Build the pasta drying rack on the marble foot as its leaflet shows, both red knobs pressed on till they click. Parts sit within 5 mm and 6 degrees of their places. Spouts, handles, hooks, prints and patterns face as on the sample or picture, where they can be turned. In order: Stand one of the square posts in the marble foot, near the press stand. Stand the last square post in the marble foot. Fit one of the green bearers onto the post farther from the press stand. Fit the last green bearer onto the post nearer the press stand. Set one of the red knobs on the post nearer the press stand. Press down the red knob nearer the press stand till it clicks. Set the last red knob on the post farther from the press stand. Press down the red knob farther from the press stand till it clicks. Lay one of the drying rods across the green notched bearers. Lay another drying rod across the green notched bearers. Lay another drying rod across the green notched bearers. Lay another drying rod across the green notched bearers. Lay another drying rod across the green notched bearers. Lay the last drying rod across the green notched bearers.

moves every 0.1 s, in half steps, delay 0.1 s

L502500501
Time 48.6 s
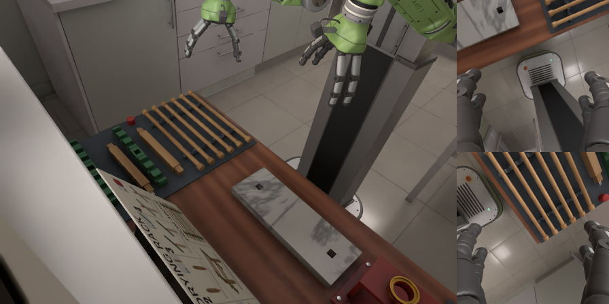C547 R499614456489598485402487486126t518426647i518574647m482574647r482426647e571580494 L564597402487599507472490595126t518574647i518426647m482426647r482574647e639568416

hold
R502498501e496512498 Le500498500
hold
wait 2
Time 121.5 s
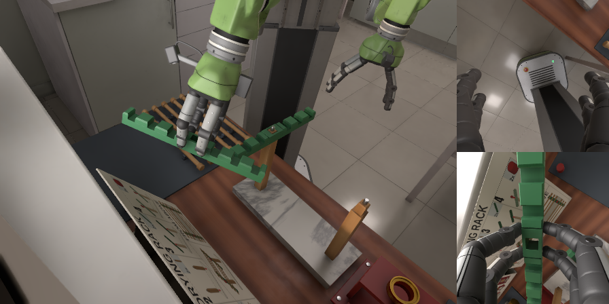C547 R494594344471591470524537590020t518483646i518518646m482518646r482483646e518573430 L593612411488599493405490531126t518574647i518426647m482426647r482574647e624583481

R595480456498476498500
R597482458499476496500
R599486460501474496500
R602486463502472498500i500468484m500468483
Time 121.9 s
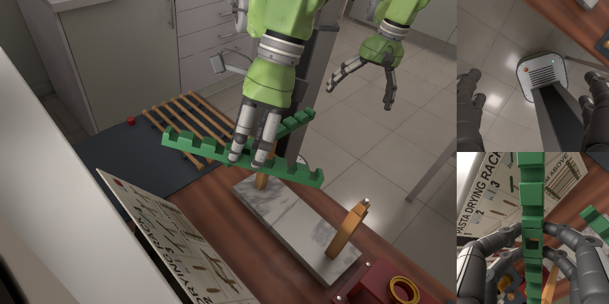C547 R518589332479591465507537593020t518483646i518518646m482518646r482483646e524569423 L593612411488599493405490531126t518574647i518426647m482426647r482574647e624583481

R602492467504472497500
R603496471505470495500
R602502475507468495500
R602508479510466497500
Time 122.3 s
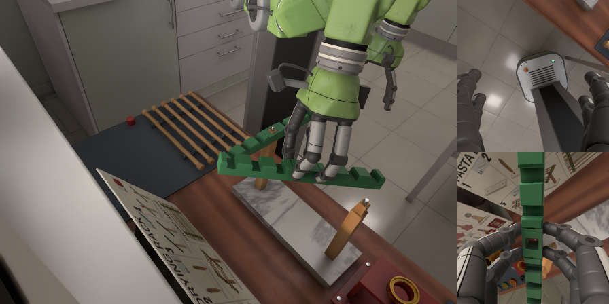C547 R540589325488593465488533594020t518483646i518518646m482518646r482483646e531563416 L593612411488599493405490531126t518574647i518426647m482426647r482574647e624583481

R597512484510466497500
R591516487511464494500
R586520492513464494500
R578522497513464494500
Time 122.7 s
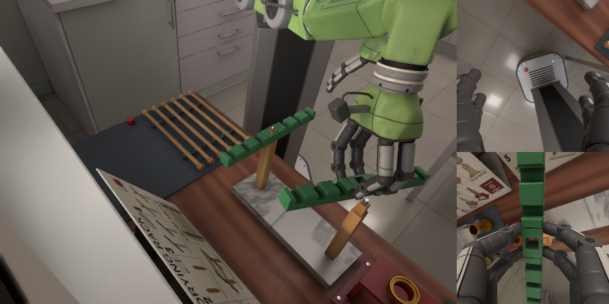C547 R561592321499596472465525590020t518483646i518518646m482518646r482483646e538558409 L593612411488599493405490531126t518574647i518426647m482426647r482574647e624583481

R571524500513466494500
R563520501513468494500
R555514502511472494500
R539512505507478495500
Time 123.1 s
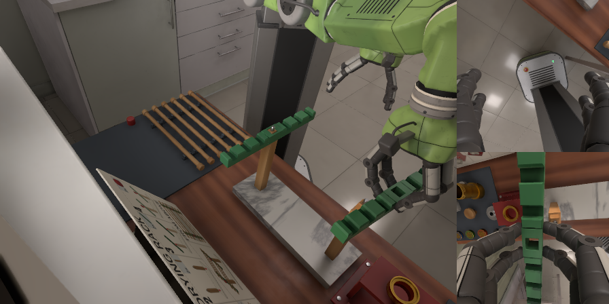C547 R575597321506598482446518582020t518483646i518518646m482518646r482483646e544553403 L593612411488599493405490531126t518574647i518426647m482426647r482574647e624583481

R523514509505486495500
R509512509
R501506506500498500500i500468483r500528487
R499502504500498500500
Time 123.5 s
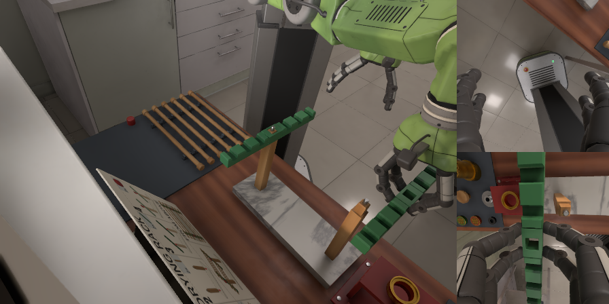C547 R581600322511599488438516577020t518483646i518518646m482518646r482483646e546551400 L594612411487599493405490531126t518574647i518426647m482426647r482574647e624583481

hold
hold
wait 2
R495498505
hold
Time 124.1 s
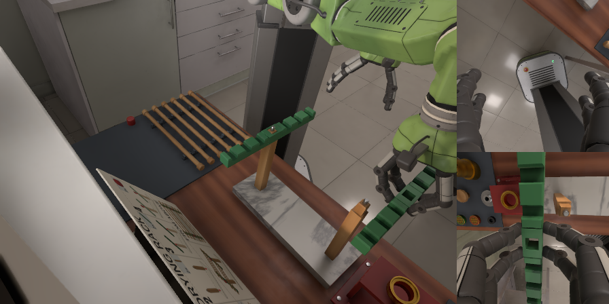C547 R581600322511599488437516576020t518483646i518518646m482518646r482482646e547552400 L594612411487599493405490531126t518574647i518426647m482426647r482574647e624583481

hold
hold
hold
R487498506
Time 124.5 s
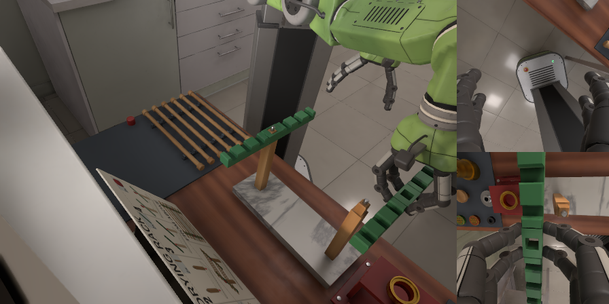C547 R581600322511599488437516576020t518483646i518518646m482518646r482482646e546552401 L593612411487599493405490531126t518574647i518426647m482426647r482574647e624583481

R473500508
R459500512
R452502515500500502500
R454508515
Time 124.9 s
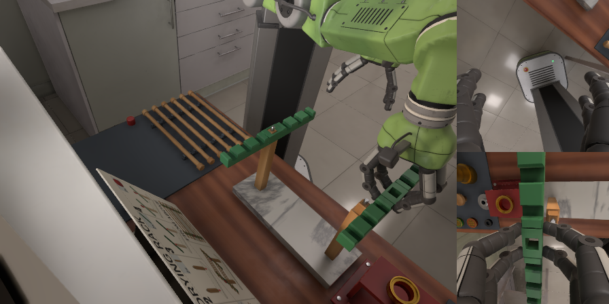C547 R575601324511599488437516576020t518483646i518518646m482518646r482482646e544554402 L594612411487599493405490531126t518574647i518426647m482426647r482574647e624583481

R463514511
R479516507
R494518503
R500510502
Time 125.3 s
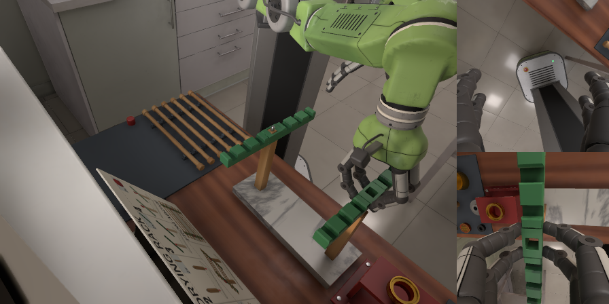C547 R568604325510599488437515576020t518483646i518518646m482518646r482482646e540558405 L593612411487599493405490531126t518574647i518426647m482426647r482574647e624583481

hold
hold
hold
R498500502
R498504500
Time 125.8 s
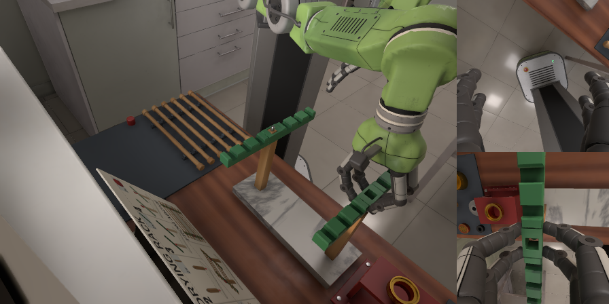C547 R569605325510599488437515576020t518483646i518518646m482518646r482482646e540559405 L593612411487599493405490531126t518574647i518426647m482426647r482574647e624583481

R498508500
R498510502
R498510502
R498510502
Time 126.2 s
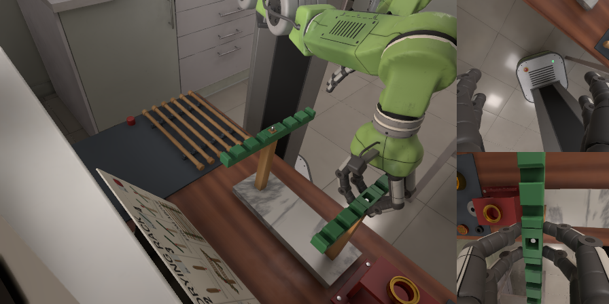C547 R568607325510599488437515576020t518483646i518518646m482518646r482482646e540560405 L593612411487599493405490531126t518574647i518426647m482426647r482574647e624583481

R498508502
R499510504
R499510504
R500510502
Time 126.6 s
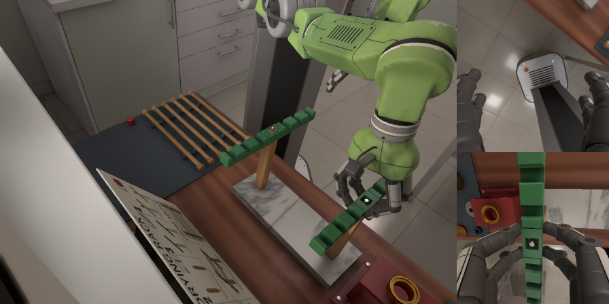C547 R568609325510599488437515576020t518483646i518518646m482518646r482482646e539561405 L593612411487599493405490531126t518574647i518426647m482426647r482574647e624583481

R500510502
R498508502
R498506502
hold
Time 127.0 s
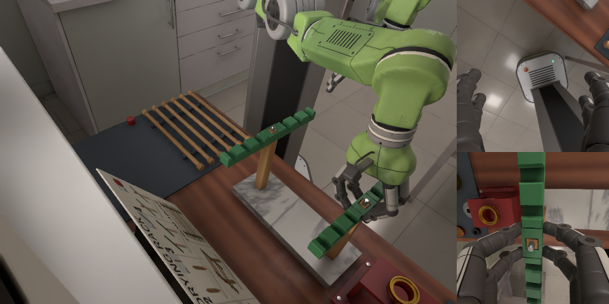C547 R568612325510599488437515576020t518483646i518518646m482518646r482482646e539562405 L593612411487599493405490531126t518574647i518426647m482426647r482574647e624583481

hold
Rt500510496i500483493m500482493r500515495
Rt500501500i500499500m500499500r500501500
Rt500499500i500501500m500501500r500499500
Rt500499500i500501500m500501500r500499500
Rt500498500i500501500m500501500r500499500
Rt500498500i500502500m500502500r500498500
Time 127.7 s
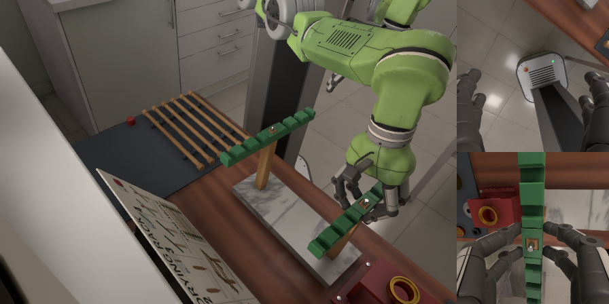C547 R568612325510599488437515576025t518480646i518521647m482520647r482480646e539562405 L593612411487599493405490531126t518574647i518426647m482426647r482574647e624583481

Rt500495500i500505500m500505500r500495500
Ri500504500
hold
hold
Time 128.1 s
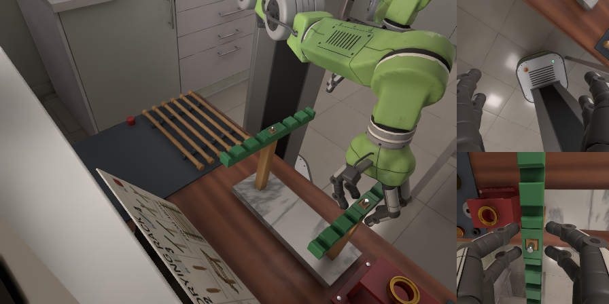C547 R568612325510599488437515576034t518475646i518525647m482525647r482475646e539562405 L593612411487599493405490531126t518574647i518426647m482426647r482574647e624583481

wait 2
R498492502
R500478502
R498462502500502498500
R494452501501504496500
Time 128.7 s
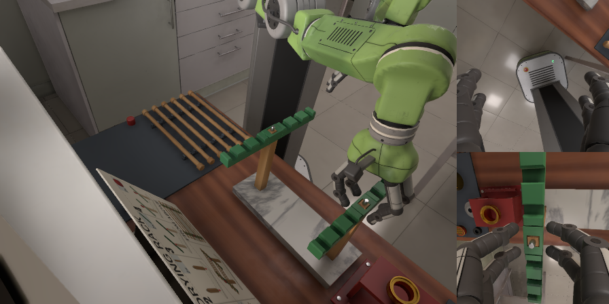C547 R569609325510599488437516576034t518475646i518525647m482525647r482475646e539561405 L593612411487599493405490531126t518574647i518426647m482426647r482574647e624583481

R482444505499510490500
R470436514492520483500
R457436524491526479500
R449438527493528477500
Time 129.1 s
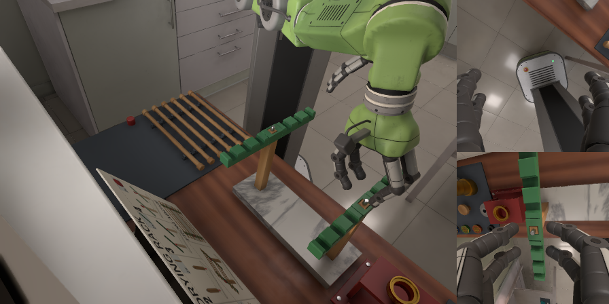C547 R565597326517597483447524581034t518475646i518525647m482525647r482475646e536559408 L594612411487599494405490531126t518574647i518426647m482426647r482574647e624583481

R447444528495530477500
R445456526497532478500
R443468524501534480500
R445478522505534481500
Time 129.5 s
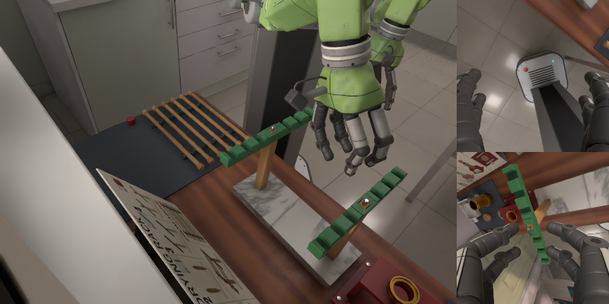C547 R554586332528592474471534590034t518475646i518525647m482525647r482475646e528560417 L593612411487599493405490531126t518574647i518426647m482426647r482574647e624583481

R447484522505532481500
R449492521507532481500
R450496521509532480500
R452498519510532482500
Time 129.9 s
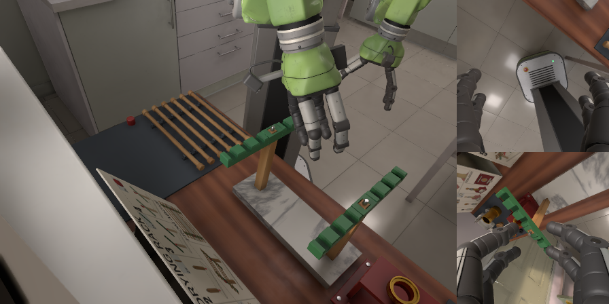C547 R542583336534589470499532595034t518475646i518525647m482525647r482475646e521561423 L593612411487599493405490531126t518574647i518426647m482426647r482574647e624583481

R454502517510532482500
R456506516512532482500
R456508518514532482500
R458508518512532482500
